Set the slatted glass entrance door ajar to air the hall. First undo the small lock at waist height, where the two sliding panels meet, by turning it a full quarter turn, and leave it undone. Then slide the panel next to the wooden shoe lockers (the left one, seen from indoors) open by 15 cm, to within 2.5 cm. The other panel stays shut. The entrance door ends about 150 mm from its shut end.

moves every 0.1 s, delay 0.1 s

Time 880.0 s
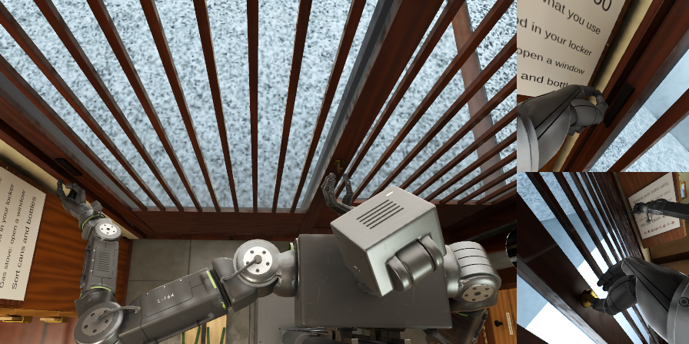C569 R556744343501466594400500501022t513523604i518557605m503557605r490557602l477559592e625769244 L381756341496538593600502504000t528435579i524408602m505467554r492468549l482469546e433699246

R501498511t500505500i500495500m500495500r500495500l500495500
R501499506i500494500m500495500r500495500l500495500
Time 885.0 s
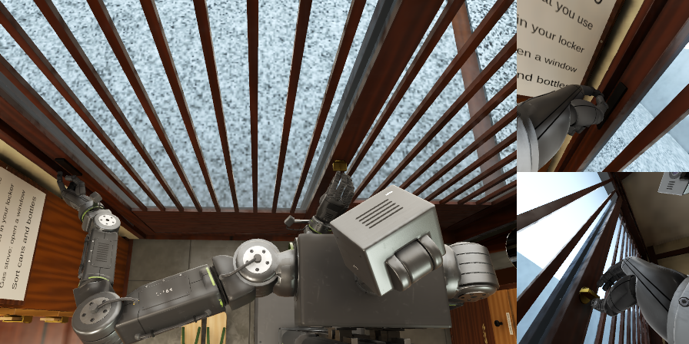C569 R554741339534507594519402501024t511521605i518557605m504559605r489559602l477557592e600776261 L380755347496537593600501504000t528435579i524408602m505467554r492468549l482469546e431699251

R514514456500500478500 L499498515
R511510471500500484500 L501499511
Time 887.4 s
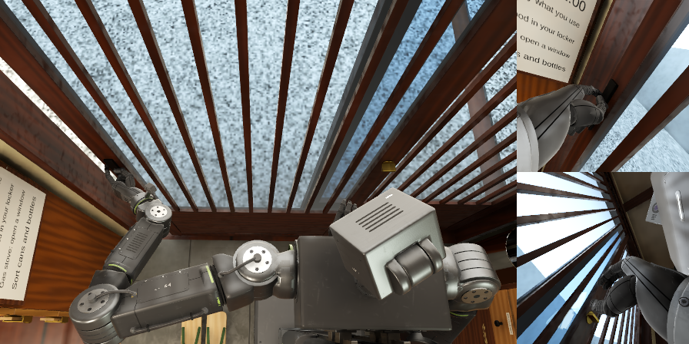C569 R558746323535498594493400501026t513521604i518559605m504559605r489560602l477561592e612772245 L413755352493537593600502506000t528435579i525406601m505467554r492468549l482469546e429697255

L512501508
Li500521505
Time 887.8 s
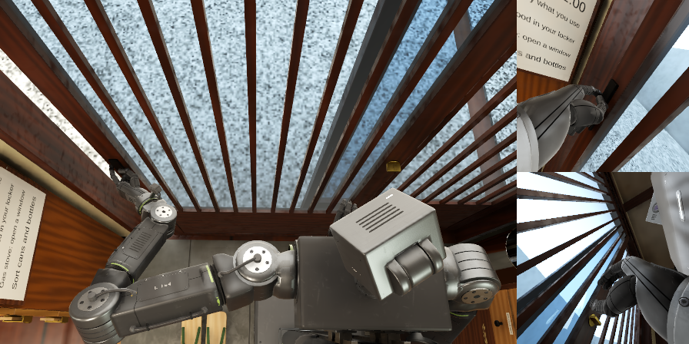C569 R558746323535498594493400501026t513521604i518559605m504559605r489560602l477561592e612772245 L415755352493537593600502506000t528435579i525407601m505467554r492468549l482469546e429698256

Li500522505
Li500523505
hold
L504500505499505499500i499523505
L503499498499506499500
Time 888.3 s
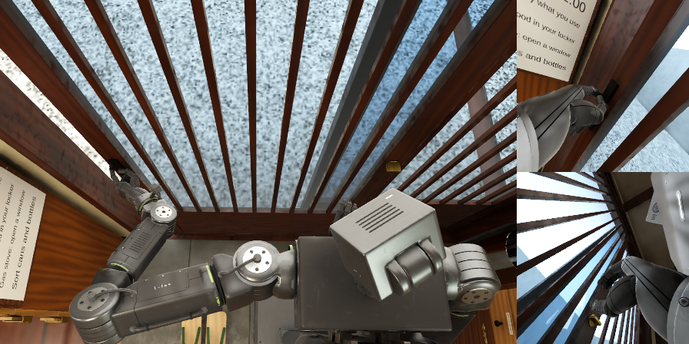C569 R558746323535498594493400501026t513521604i518559605m504559605r489560602l477561592e612772245 L415755352493537593600503506000t528435579i525407601m505467554r492468549l482469546e429698256

L502498483i499523505
L502495466499505500500e516488461
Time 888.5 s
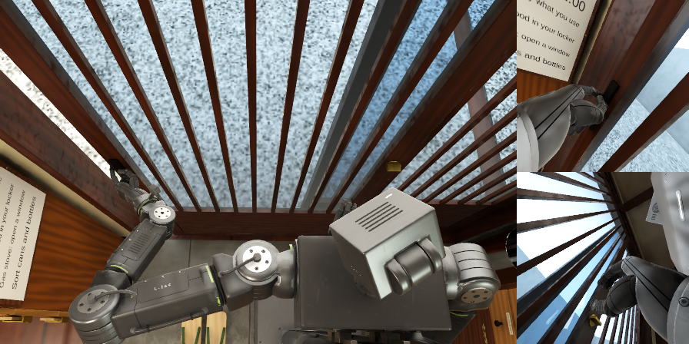C569 R558746323535498594493400501026t513521604i518559605m504559605r489560602l477561592e612772245 L415755351495537593600502505000t528435579i525408602m505467554r492468549l482469546e429697255

L502491449i498519503e524483449
L501486442i498507501e530481445
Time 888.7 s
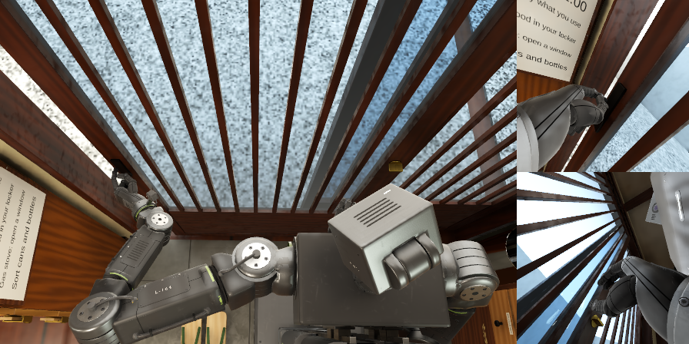C569 R558746324535498594493400501026t513521604i518559605m504559605r489560602l477561592e612772245 L415755345498538593600502501000t528435580i525425606m505467554r492468549l482469546e431695250

L499487448i501490498
L498490461i501486497
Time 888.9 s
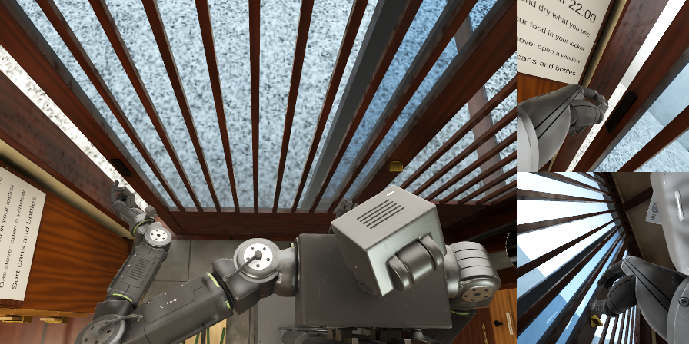C569 R559746323535498594493400501026t513521604i518559605m504559605r489560602l477561592e612772245 L416752335498538593600502501000t528435580i524427606m505467554r492468549l482469546e436692240

L499494478i500487497
R501500502 L500497492i499490497
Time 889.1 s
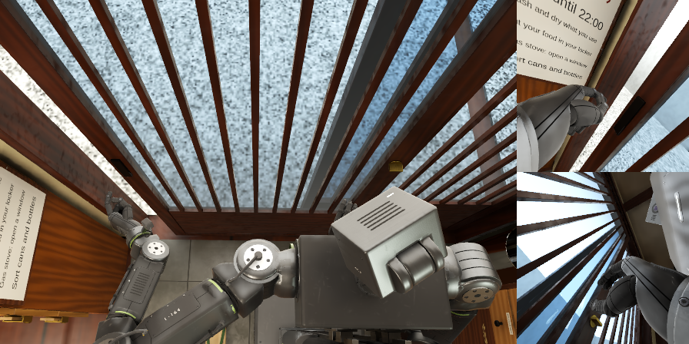C569 R558746323535498594493400501026t513521604i518559605m504559605r489560602l477561592e612771245 L415751328499538593600502501000t528435580i525417604m505467554r492468549l482469546e441689233

Li499493498
L501499501
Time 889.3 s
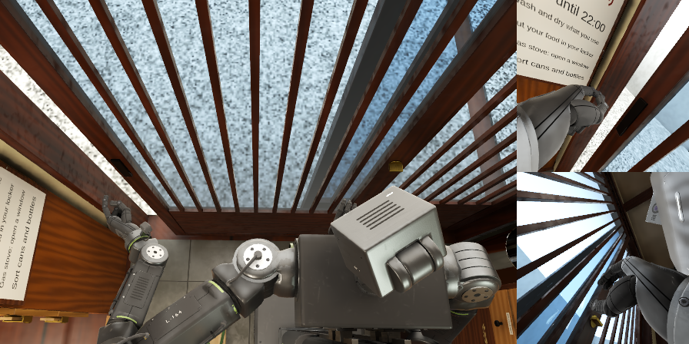C569 R558746323535498594493400501026t513521604i518559605m504559605r489560602l477561592e612771245 L415750327499538593600502501000t528435580i524411603m505467554r492468549l482469546e443688231

hold
hold
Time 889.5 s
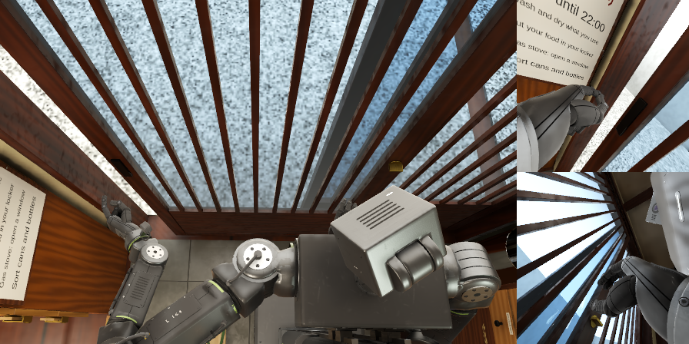C569 R558746323535498594493400501026t513521604i518559605m504559605r489560602l477561592e612771245 L415750327499538593600502501000t528435580i524408602m505467554r492468549l482469546e443688231

hold
hold
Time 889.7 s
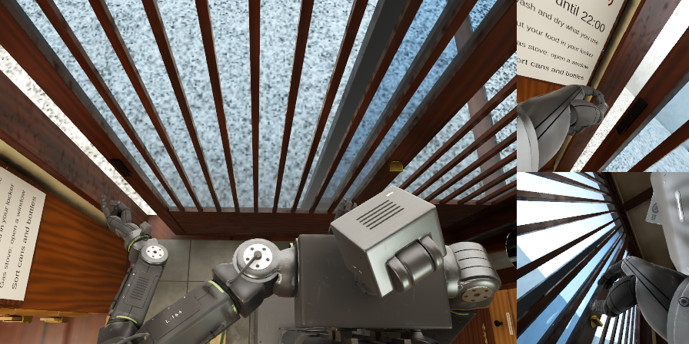C569 R558746323535498594493400501026t513521604i518559605m504559605r489560602l477561592e612771245 L415750327499538593600502500000t528435580i524408602m505467554r492468549l482469546e443688231

hold
hold
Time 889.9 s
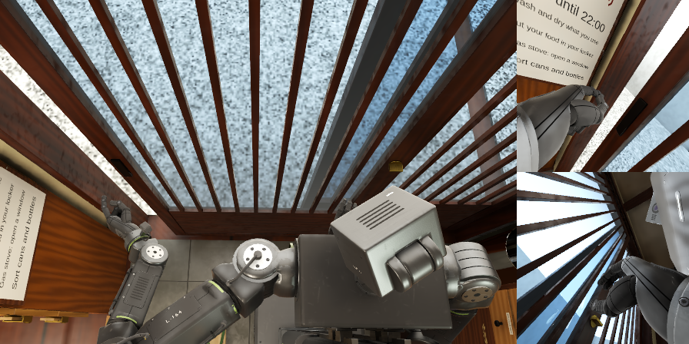C569 R558746323535498594493400501026t513521604i518559605m504559605r489560602l477561592e612771245 L415750327499538593600502501000t528435580i524408602m505467554r492468549l482469546e443688231

hold
hold
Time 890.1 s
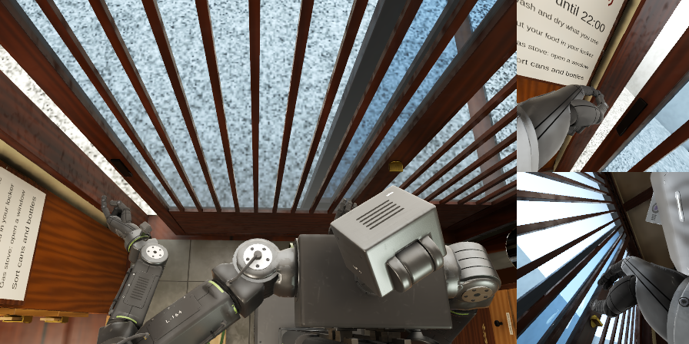C569 R558746323535498594493400501026t513521604i518559605m504559605r489560602l477561592e612771245 L415750327499538593600502501000t528435580i524408602m505467554r492468549l482469546e443688231

hold
hold
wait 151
done
